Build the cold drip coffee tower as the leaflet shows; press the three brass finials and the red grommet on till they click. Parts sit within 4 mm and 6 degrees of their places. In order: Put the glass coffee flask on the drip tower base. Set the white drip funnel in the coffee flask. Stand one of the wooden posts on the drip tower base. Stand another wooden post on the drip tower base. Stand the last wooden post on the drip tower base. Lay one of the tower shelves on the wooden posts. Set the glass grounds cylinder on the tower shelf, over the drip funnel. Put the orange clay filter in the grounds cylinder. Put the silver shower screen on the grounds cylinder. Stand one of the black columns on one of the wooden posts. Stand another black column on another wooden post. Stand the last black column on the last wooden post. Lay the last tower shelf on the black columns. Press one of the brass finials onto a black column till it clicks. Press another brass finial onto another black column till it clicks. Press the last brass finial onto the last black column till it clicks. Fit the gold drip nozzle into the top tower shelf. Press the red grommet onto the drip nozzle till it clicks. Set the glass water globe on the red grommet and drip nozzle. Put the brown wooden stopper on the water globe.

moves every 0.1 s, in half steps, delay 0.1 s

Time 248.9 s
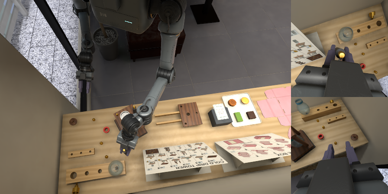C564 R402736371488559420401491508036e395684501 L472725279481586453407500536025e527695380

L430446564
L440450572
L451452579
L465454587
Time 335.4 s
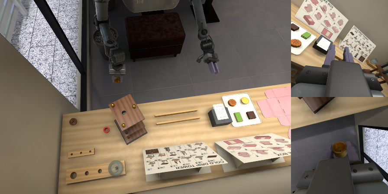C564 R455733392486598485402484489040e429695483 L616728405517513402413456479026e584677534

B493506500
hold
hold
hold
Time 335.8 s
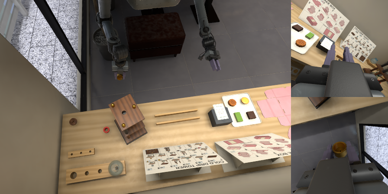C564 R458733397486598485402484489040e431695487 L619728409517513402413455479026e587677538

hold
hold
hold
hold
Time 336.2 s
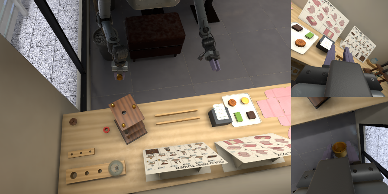C564 R457733396486598485402484489040e431695487 L618728409517513402413455479026e586677538

R495478475496500499500
R490456451492500498500
R491452441481498494500
R493460441467496492500
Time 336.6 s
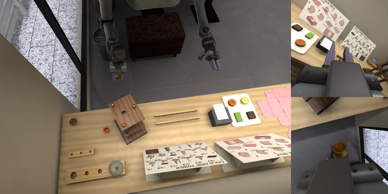C564 R456727389488597481402486490040e435696484 L619728409517513402413455479026e586677538

R490458436463496491500
R490450424463496491500
R497442413461496490500
R500440412461496490500
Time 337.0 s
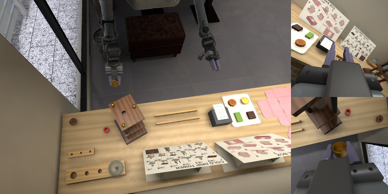C564 R454717374495589455401490490040e438697483 L619728409517513402413455479026e586677538

R506440414461496490500
R514438414461496490500
R522436417461494492500
R529436419461494490500
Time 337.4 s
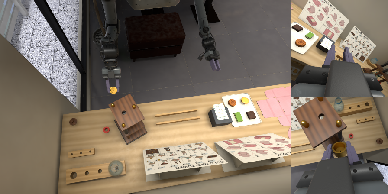C564 R456704355503573432401494489040e445699477 L619728409517513402413455479026e586677538

R537438421461496490500e464502460
R542440425461496490500e461500463
R537452436461496490500e480500477
R535466446464494489500
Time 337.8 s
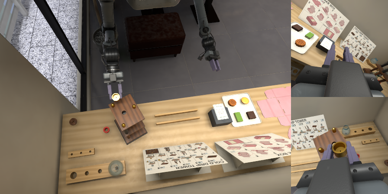C564 R463691338510550414401497487040e441700468 L618728409517513402413455479026e586677538

R537490449469496492500
R536512450476498495500
R525534466489498496500
R514544483
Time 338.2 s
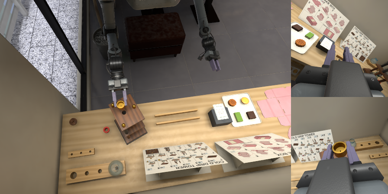C564 R471690327514531406401500485040e443700464 L619728409517513402413455479026e586677538

R506532495
R502512501
R500502500500500500500
hold
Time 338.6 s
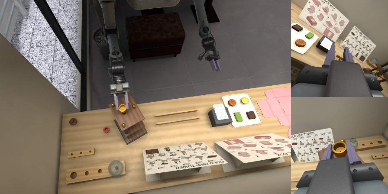C564 R471696326515531406401500485040e443700464 L618728409517513402413455479026e586677538

R500500500
R500506500498500499500
R500512500
R500518500498500499500
R500522500
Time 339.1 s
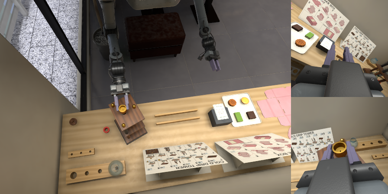C564 R471698326515530406401500485040e443700464 L618728409517513402413455479026e586677538

R500528500
R500530500
R500530500
R500528500
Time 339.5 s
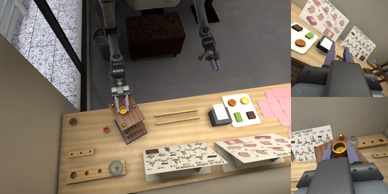C564 R471704326515530406401500485040e443700465 L618728409517513402413455479026e586677538

R500518500
hold
hold
R500502500500500500515
hold
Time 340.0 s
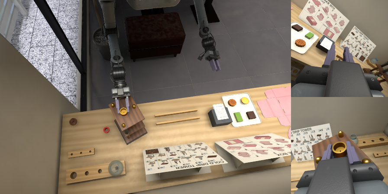C564 R471707326515530406401500485040e443700466 L618728409517513402413455479026e586677538

hold
hold
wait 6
R498500499
hold
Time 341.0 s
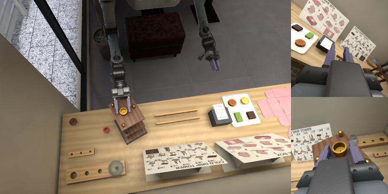C564 R471707326515530406401500485055e443700466 L618728409517513402413455479026e586677538

hold
hold
R500472500
R500446500
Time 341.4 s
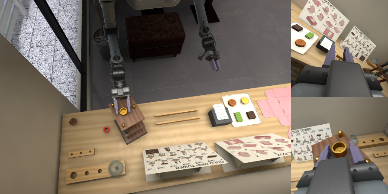C564 R471707326515530406401500485055e443700466 L619728409517513402413455479026e586677538

R501434498
R501438498
R500460500
hold
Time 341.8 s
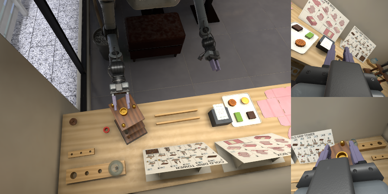C564 R471693326515529406401500485055e443700463 L618728409517513402413455479026e586677538

hold
hold
B500499500
B502495500
B506486500
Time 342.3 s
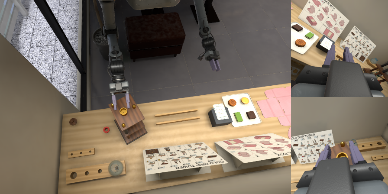C564 R471693326515530406401500485055e443700463 L618728409517513402413455479026e586677538

B510476500
B514467500
B518459500
B521451500
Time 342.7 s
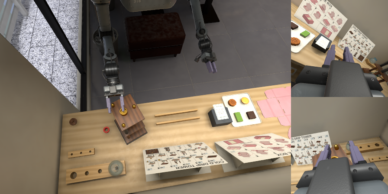C564 R463693321514530406401500485055e434700458 L610728404517513402413455479026e578677533

B523446500
B524442500
B525440500
B526439500
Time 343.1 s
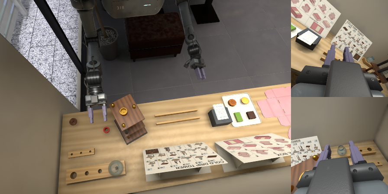C564 R441693307515529406401500485055e413700444 L588728390517513402413455479026e556677520

B526440500
B524442499
R500500500 B522446499
B520452500
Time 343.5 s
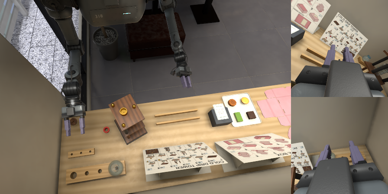C564 R416693292514529406401500485055e388700429 L563728375517513402413455479026e532677504

B518459500
B514467500
B510476500
B506485500
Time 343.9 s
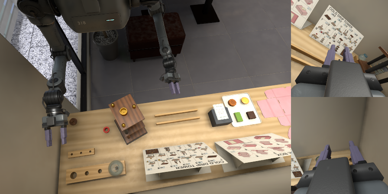C564 R399692281514529406401500485055e371700419 L546728364517513402413455479026e514677494

hold
hold
hold
hold
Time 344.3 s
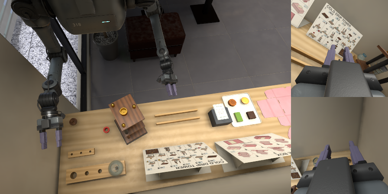C564 R395693280515530406401500485055e367700417 L543728362517513402413455479026e511677492

hold
hold
hold
R512526514502498501500
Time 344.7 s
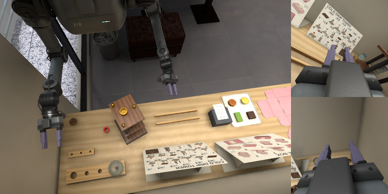C564 R395693280514530406401500485055e368700417 L543728362517513402413455479026e511677492

R525550529506496502508
R532564537515490507500
R536566538524482511500
R538572541526480512500
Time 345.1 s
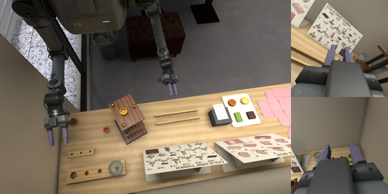C564 R400702285517535408402499481055e368700421 L543728362517513402413455479026e511677492

R543582549526482512500
R548590555526482512500
R547588552526482510500
R547588550526482510500
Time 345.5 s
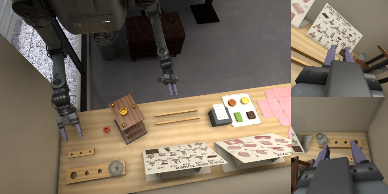C564 R409719295526554420406495467063e365700424 L543728362517513402413455479026e511677492

R547588552524482511500
R546588554524482511500
R546588554524482510500
R545586551526482510500
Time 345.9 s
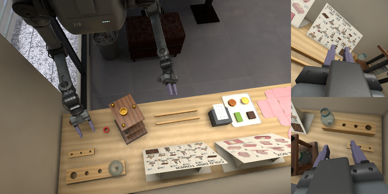C564 R420739306530570435412495454063e366700425 L543728362517513402413455479026e511677492

R542584548526482512500
R535582544526480512500
R528582538522484509500
R525582529513490504500
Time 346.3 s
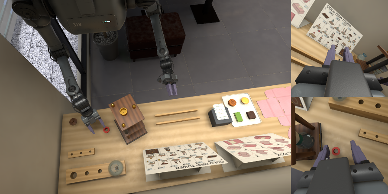C564 R429758317532583454419498441063e369700421 L543728362517513402413455479026e511677492

R522586524506496502500
R512572514
R504552508
R499526502
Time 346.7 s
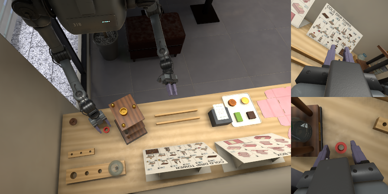C564 R433775322532586461422500437063e372701418 L543728362517513402413455479026e511677492

R500508500
R500500500
hold
R500502500
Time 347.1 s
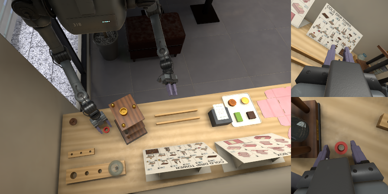C564 R433779322532586461422500437063e372701417 L543728362517513402413455479026e511677492

R499514497
R499526497
R499530497
R500526500
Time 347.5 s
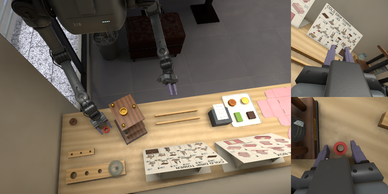C564 R433783322532586461422500437063e373701416 L543728362517513402413455479026e511677492

R500514500
hold
hold
R500498500500500500469
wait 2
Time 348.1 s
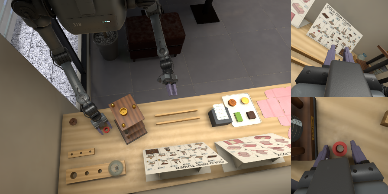C564 R433785322532586461422500437063e373701414 L543728362517513402413455479026e511677492

hold
hold
hold
hold
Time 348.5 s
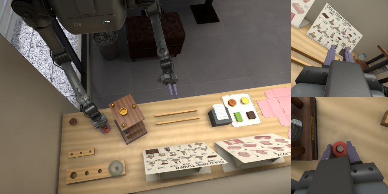C564 R433785322532586461422500437040e373701414 L543728362517513402413455479026e511677492

hold
R500502500500500500494
hold
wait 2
R500472500
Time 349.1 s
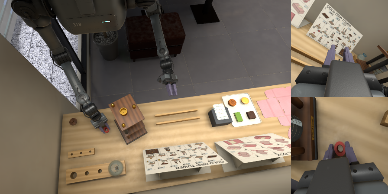C564 R433785322532586461422500437033e373701414 L543728362517513402413455479026e511677492

R502442501500500500507
R502418501
R502406501
R502396501
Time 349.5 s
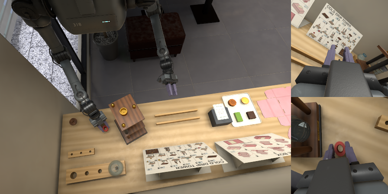C564 R433774322532586461422500437033e371701418 L543728362516513402413455479026e511677492

R504392499
R508392500
R510394501
R514392502500502500500
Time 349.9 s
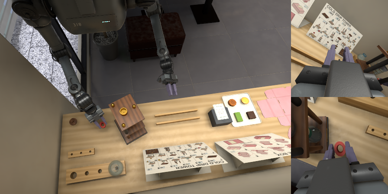C564 R434751322532586461422500437033e372700422 L543728362516513402413455479026e511677492

R516392501502506501500
R523394501502508501500
R531396501502512501500
R539398504501514503500
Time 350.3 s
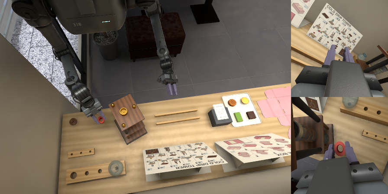C564 R438727323530587460420500440033e376701420 L543728362517513402413455479026e511677492

R547402504501514503500
R556410507502514501500
R564414509503514499500
R572420510500512500500
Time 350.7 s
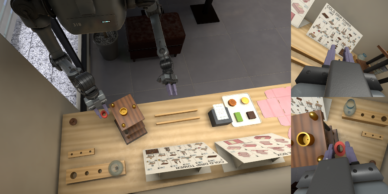C564 R448706324524587458414500449033e376700402 L543728362517513402413455479026e511677492

R581430508498510499500
R583460509499510497500
R581492510499510497500
R552522508
